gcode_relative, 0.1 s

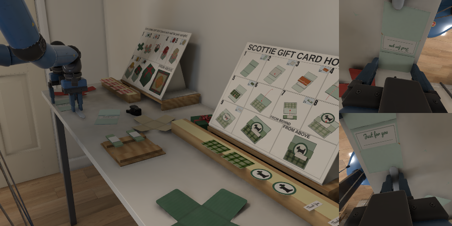R 459 91 14, -1 -2 -100, 96 -27 0, 19. L 480 240 16, 0 0 -100, -96 26 0, 85. Base. Camera -162 -1059 452, 67 65 -35, 70 -72 -1

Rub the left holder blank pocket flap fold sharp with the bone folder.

T1 G91 G1 X3.5 Y-1.2 Z-0.2 A0.0 B0.0 C0.0 S9.0
T2 G91 G1 X0.0 Y0.0 Z0.0 A0.0 B0.0 C0.0 S81.4
